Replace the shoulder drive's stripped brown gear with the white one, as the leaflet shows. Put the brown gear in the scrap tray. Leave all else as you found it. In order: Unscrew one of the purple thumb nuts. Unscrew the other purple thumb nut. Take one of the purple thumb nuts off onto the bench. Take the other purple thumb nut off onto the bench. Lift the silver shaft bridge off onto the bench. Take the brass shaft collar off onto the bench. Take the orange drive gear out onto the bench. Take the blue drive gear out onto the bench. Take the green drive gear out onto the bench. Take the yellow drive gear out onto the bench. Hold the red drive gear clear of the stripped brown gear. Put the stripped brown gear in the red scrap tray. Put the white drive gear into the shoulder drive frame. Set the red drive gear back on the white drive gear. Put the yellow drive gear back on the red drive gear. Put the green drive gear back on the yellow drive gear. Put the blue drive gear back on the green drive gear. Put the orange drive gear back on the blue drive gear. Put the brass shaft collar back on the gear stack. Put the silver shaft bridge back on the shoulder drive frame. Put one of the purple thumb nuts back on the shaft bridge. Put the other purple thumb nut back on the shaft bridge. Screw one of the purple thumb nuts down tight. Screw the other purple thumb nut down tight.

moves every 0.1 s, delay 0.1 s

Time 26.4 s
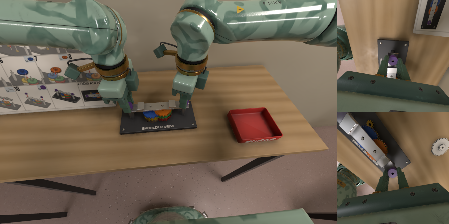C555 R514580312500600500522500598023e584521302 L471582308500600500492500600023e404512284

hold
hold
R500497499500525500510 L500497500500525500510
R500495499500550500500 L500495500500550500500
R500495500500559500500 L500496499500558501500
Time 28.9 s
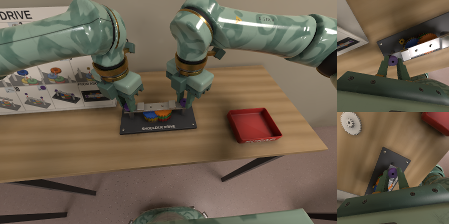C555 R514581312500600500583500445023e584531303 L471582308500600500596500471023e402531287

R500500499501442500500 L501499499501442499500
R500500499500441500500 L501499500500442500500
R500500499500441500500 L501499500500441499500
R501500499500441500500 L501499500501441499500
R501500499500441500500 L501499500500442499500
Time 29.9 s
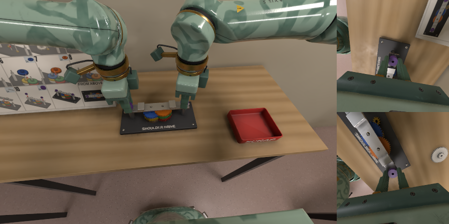C555 R514580312500600500519500598026e585520302 L471582308500600500489500599023e404512284

R500495500500547500500e500511502 L501495499501547500500
R499497500500557500500e501513502 L499496499501557500500
R499499500500559500500 L499499499500559500500
R500499499500559500500 L500500499500559500500
R500500499500559500500 L500500499500558501500
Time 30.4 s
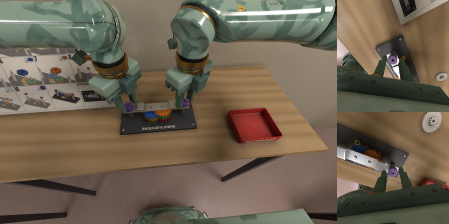C555 R514579312500600500594500535033e585526302 L471581308500600500580500560033e402522286

R500500500500558500500 L499500499500558501500
R500500500500558500500 L499500500500559500500
R500500500500558499500 L499500500500558500500
R499500499500559499500 L500500499501558500500
R499501499500558500500 L500500499501558500500
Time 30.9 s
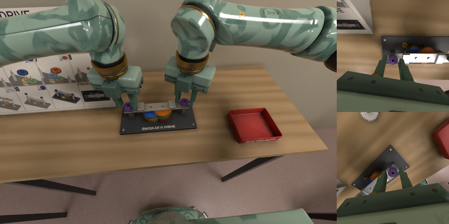C555 R514579312500600500580500439033e584532303 L471581308500600500594500465033e402534287

R500504499500559500500 L500500500500559501500e504524502
R500503500500559500500 L500502500500559501500
R500501500500554500500 L500504500500554500500
R500499500500533500500 L500503499500533500500
R500499499500511500500 L500501499500511500500
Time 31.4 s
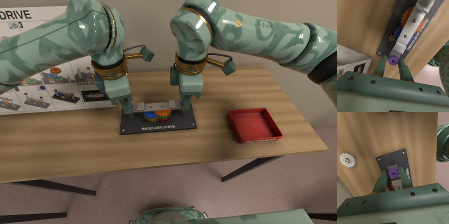C555 R514580312500600500488500401033e583540303 L471582308500600500517500401033e403545287

R500500499
R500500499500500500500
hold
R500500500500496500482 L500499500500496500482
R500500500500475500500 L500499499500475500500
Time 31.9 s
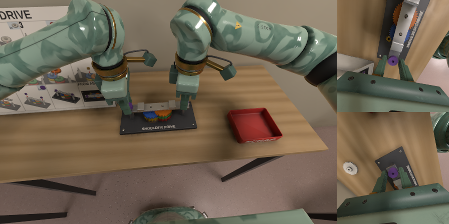C555 R514580312500600500491500400023e583540303 L470582308500600500521500402024e403545287

R500499500500453500500 L500500499500453500500
R500499500500443500500 L500500499500444500500
R500499500500441500500 L501500499500441500500e498481500
R500499500500441500490 L501500499500441500500
R500500500500441501500 L501500499500442500500
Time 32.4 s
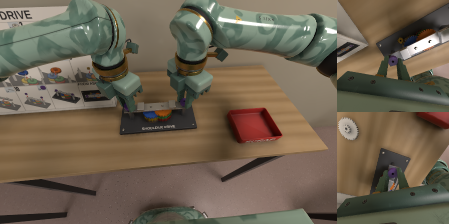C555 R514580312500600500584500445023e584532303 L471582308500600500596500472023e402534287

R500500500500442501500 L501500500500442499500
R500500500501442501500 L501500500500442499500
R500500500501441501500 L501500500500441499500
R500500500500441500500 L501499500500442499500
R501500500500441500500 L501499500500442499500
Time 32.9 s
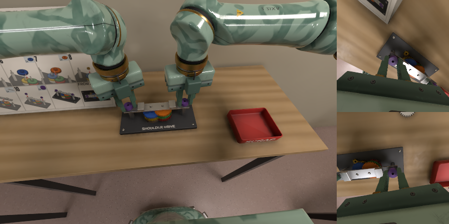C555 R514580312500600500591500541023e584524302 L471582308500600500575500566023e402522286

R501500500500442501500e502492498 L501499500500441499500
R501500500500442501500 L501499500500441499500
R501500500500446500500 L501499501500446500500
R501500500500466500500 L501499500500466500500
R501499500500492500510 L501499500501493500510
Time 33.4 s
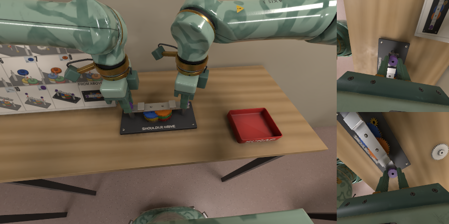C555 R514580312500600500518500598023e585520302 L471582308500600500489500599029e404513285

R500498499500523500500 L501497500501524500500
R500496499500548500500 L500496499500547500500
R500496499500557500500 L499497499500557500500
R499498500500558500500 L500499499500558500500
R500500500500559500500 L500500499500559501500
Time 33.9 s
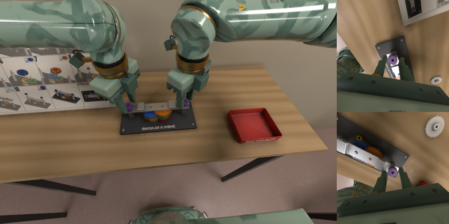C555 R514579312500600500583500555033e585523302 L471581308500600500564500577033e402520286

R500500500500559500500 L500500499500559501500
R500500499500558500500 L499500499500558500500
R499499499500558500500 L499500499500558500500
R499499500500559500500e498516502 L499500500501559501500
R500500500500559500500 L500500500501558500500
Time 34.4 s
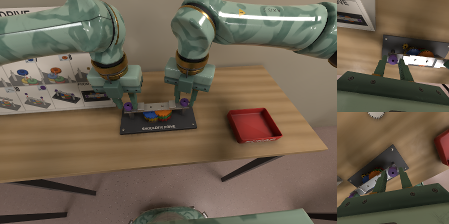C555 R514579312499600500586501449033e585531303 L471581308500600500597500475033e402532287

R500503500499559500500 L500500500500558500500
R500504499499558500500 L499500499500558501500e504524501
R500502499500558499500 L500502499500558501500
R500500499500554499500 L500504500500554500500
R500500500500534500500 L500503500500534500500
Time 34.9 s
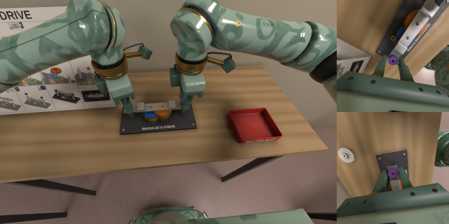C555 R514580312500600500494500400033e583539303 L470582308500600500523500403033e403545287

R500500500500508500482 L500501499500508500482
R500500499500477500500 L500499499500477500500
R500499500500452500500 L500499499500452500500
R500499500500442500500 L500499499500442500500
R500499500501441500500 L501499499500441500500
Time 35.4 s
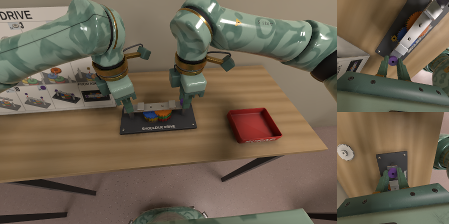C555 R514580312500600500542500409023e584535303 L471582308500600500566500425023e402539287

R500500500501442500500 L501499499500441500500e498481500
R500500500500442501500 L501499499500441500500
R500500500500441501500 L501499500500442500500
R500500500501441501500 L501499500500442499500
R500500499500442501500 L501499500500442499500
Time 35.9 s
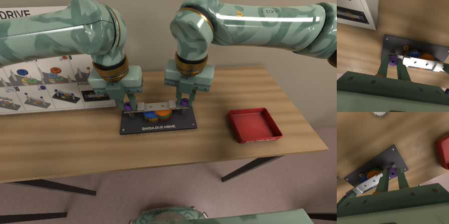C555 R514580312500600500600500509023e585527303 L471582308500600500593500537023e401528287

R500500499500442501500 L501499500500441500500
R501500499500441501500 L501499500500441500500
R501500499500441501500 L501499500501442499500
R501500500500441500500 L501499500501441499500
R501500500500446500500 L501499501500445499500
